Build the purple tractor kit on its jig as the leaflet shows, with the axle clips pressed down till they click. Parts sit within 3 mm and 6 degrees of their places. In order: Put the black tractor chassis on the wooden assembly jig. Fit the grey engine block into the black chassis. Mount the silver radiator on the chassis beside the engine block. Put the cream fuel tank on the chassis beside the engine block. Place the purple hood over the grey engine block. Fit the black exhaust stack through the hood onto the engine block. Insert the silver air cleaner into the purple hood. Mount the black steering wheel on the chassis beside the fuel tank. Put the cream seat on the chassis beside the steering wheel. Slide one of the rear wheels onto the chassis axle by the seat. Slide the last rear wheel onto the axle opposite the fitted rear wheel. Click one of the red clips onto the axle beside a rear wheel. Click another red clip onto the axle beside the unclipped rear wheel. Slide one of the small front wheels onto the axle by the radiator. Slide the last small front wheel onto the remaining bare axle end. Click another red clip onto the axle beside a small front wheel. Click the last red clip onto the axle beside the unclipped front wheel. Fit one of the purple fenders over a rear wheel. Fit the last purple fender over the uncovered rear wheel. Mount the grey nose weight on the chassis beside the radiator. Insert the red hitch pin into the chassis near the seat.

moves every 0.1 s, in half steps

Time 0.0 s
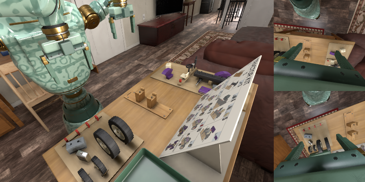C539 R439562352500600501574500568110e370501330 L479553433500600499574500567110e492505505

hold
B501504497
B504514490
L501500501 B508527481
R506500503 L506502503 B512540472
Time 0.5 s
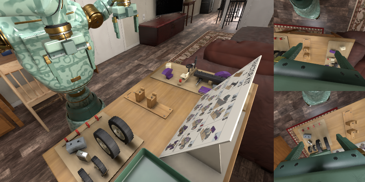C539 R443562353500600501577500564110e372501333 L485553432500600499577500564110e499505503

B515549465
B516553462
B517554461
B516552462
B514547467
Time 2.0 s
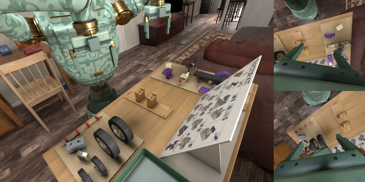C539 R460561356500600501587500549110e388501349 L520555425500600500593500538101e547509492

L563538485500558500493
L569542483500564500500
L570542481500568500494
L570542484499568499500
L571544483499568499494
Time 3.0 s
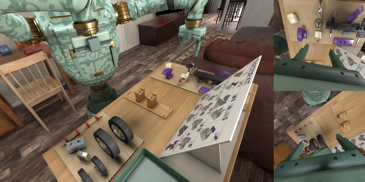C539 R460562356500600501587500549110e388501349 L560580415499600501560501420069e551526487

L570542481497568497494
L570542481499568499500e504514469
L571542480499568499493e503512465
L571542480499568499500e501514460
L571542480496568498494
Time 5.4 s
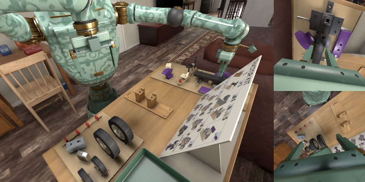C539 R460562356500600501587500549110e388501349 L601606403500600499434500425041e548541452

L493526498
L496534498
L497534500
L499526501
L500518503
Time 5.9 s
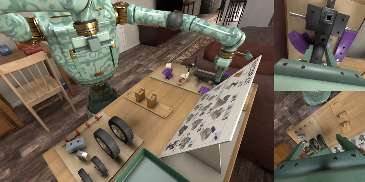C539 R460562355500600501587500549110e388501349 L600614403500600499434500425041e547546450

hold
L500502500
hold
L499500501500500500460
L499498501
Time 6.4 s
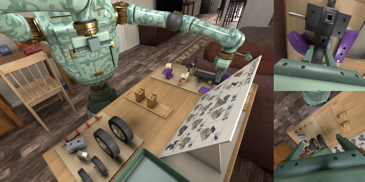C539 R460562355500600501587500549110e388501349 L601615403500600499434500425035e547546450

hold
hold
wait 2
L500476500
L500450500
L500418500
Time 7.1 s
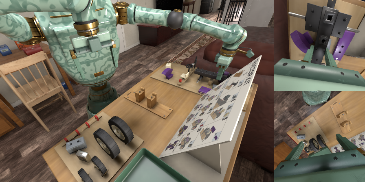C539 R461562355499600501587500549110e388501349 L601609403500600500434500425036e547544451

L494396503e515446527
L480392505e515442546
L463402510e516452559
L437430518e514468577
L413460524e511482585
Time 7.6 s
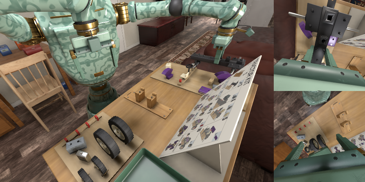C539 R460562355500600501587500549110e388501349 L593588405501600500434500425036e552532466

L399482520e506488571
L394494509e501492551
L394502492e499494528
L395506481
L398508472
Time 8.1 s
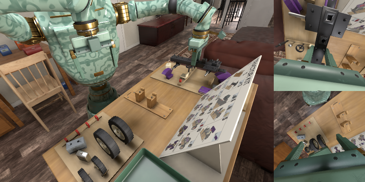C539 R460562355499600501587500549110e388501349 L563588405501600500434500425036e552531478

L399510465
L401512461
L404512458
L405514457
L405514454e492498439
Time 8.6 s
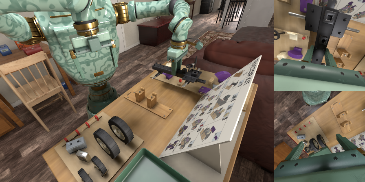C539 R460562355500600501587500549110e388501349 L539593396500600500434500424036e552531467

L407514456e488496432
L405512457e484498430
L405512457e480502429
L408514457e474504425
L411514460e470504427
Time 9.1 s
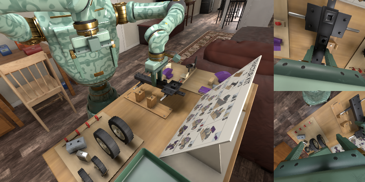C539 R460562355500600501587500549110e388501349 L512599382500600500434500425036e547532447

L418512462e468504434
L446516474e476508454
L474518486e488512478
L492510497e496508493
hold
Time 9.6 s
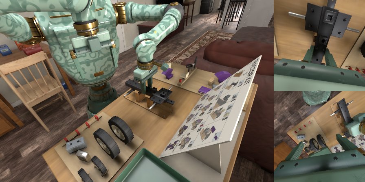C539 R460562355500600501587500549110e388501349 L502604378500600500434500425036e541535436

hold
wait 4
L500494503
hold
hold
hold
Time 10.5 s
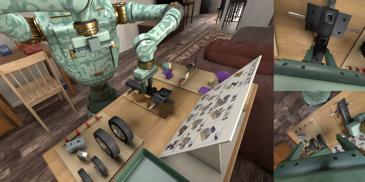C539 R460562355500600501587500549110e388501349 L502604378500600500434500425036e541535437

L499498501
L499502501
L499504501
L499504501
L499506501
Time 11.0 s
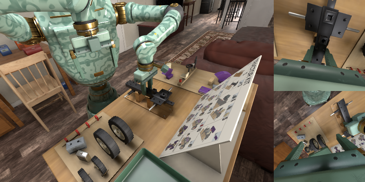C539 R460562355500600501587500549110e388501349 L502606378500600500434500425036e541536436

L500506500
L500504500
L499504501
L497504503
L499506501
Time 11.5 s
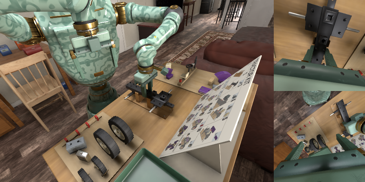C539 R460562355500600501587500549110e388501349 L502609378500600500434500425036e541538436

L499506501
L499504501
L499502501
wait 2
L500494500
hold
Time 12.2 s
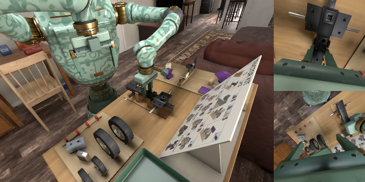C539 R460562355500600501587500549110e388501349 L502610378500600500434500425036e541538436

hold
hold
L499500501500500500511
hold
R499500501500500500495
R493510493500510500500 L499486501
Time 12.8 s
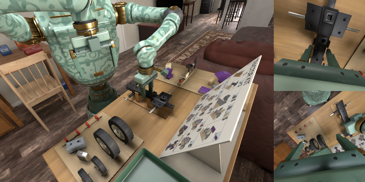C539 R460562356500600501587500549110e388501349 L502610377500600500434500425047e541539436

R484524482500526500485 L500466503
R471542472500542500500 L508448517499498499500
R463556463500554500490 L520438539500496500504
R461562458500560500500 L532456563500492500500
R459566456500564500489 L542486584500490500504
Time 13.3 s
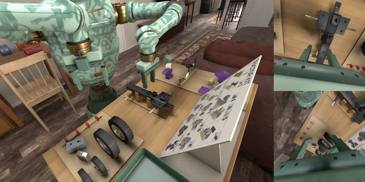C539 R454572348500600501599500516085e380509344 L505599383500600499436499423051e546531445

R458566455500564500500 L546506594501488501500
R458566455499564499490 L547512598503488500500
R458566455499566499500 L546514599501488499500
R458566455500566500490 L546514596500488500504
R459566456500564500500 L546514596501490501500
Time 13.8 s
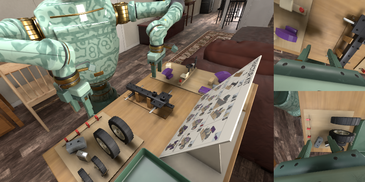C539 R441593335500600501587500450054e370521340 L519601411500600498445499416057e552533474

R459566456499564501491 L546514596503490500500
R459564456499562501500 L546514596503488500500
R461562458500560500495 L547514598501488499504
R467550465499550499500 L547514598501488499500
R475538474499536499500 L546514596503488500500
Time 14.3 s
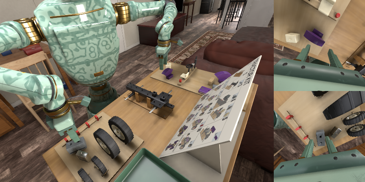C539 R430610323500600501547501412040e363532339 L532605436500600499455499411061e546536507

R486522485500520500500 L546512594500490500500
R495506494500508500500 L545512589500490500503e444504590
L537510575501490499500e451506568
L526508555501492499500e465504541
L516504532
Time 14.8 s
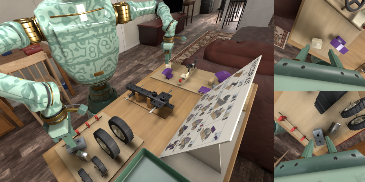C539 R428613321500600501538501407040e362534340 L542608458500600499463499407064e533536528

hold
hold
hold
hold
hold
R500498503
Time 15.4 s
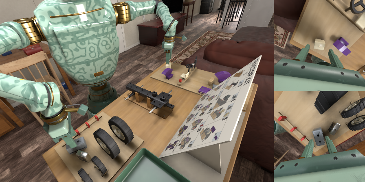C539 R428613321500600501538501408040e362534340 L543608459501600499463499407064e532536529

hold
hold
R497514500499500501500
R494530500
R496538501
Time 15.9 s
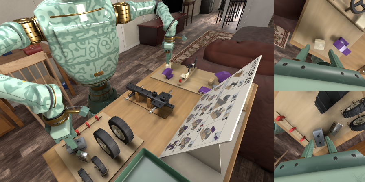C539 R428616322499600500538501408040e362535340 L543608459501600499463499407064e532536529

R499538501
R500530500
R500518500
R499508501
hold
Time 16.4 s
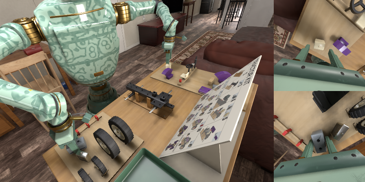C539 R428623322499600500538501408040e363539340 L543608459501600499463499407064e532536529

R500500500
R500500500500500500460
hold
hold
R500498500
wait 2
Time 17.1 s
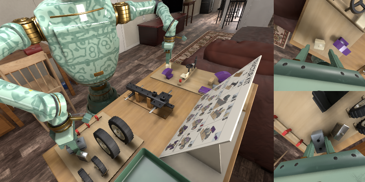C539 R428623322499600500538501408032e364539340 L543608459501600499463499407064e532536529

R505478506500504500500
R515458516500508500500
R533456535500520500500
R549462553500530500500
R559464560500536500500
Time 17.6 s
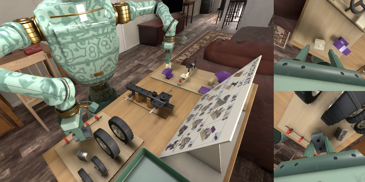C539 R436614330499600500521500402032e367536339 L543608459501600499463499407064e532536529

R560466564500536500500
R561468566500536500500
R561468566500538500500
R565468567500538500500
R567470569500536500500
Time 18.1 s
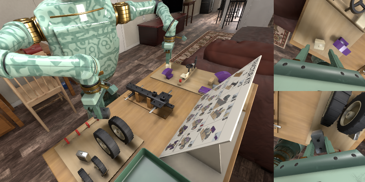C539 R454605348499600500486500401032e382534340 L543608459501600499463499407064e532536529

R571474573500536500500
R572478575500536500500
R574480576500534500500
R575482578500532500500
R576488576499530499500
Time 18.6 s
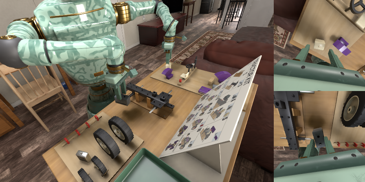C539 R472600366498600501457500410032e404534348 L543608459501600499463500407064e532536529

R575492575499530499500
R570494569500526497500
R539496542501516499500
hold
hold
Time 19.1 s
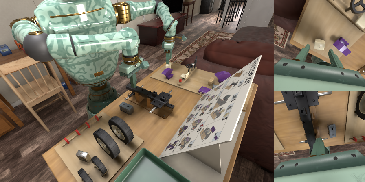C539 R486599380498600501441500419000e418535357 L543608459501600499463499407064e532536529

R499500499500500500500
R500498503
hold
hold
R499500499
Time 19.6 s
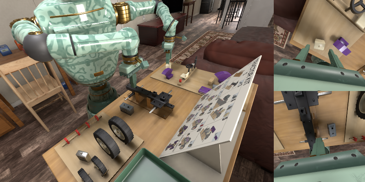C539 R486599380498600501441500419000e418535357 L543608459501600499463499407064e532536529

R500500500500500500515
R492510491
R480526478500498500535
R467544465500498497500
R456560456500498497512
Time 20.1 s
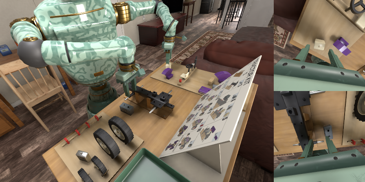C539 R481606375499600501441500419053e414538354 L543608459501600499463499407064e532536529

R456558456
R467544465
R481526479
R490510493
hold
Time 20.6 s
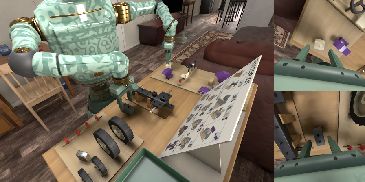C539 R475615368499600501442501419054e406543350 L543608459501600499463499407064e532536529

hold
R500500500
R501514501
R501530501499500499496
R501536501
R499536501500500500486
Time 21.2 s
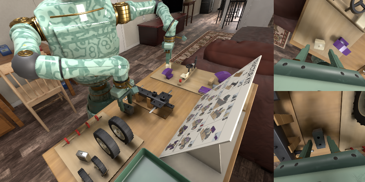C539 R475620369500600501442500419050e407547350 L543608459501600499463499407064e532536529

R500528500
R500516500
R500506500
hold
hold
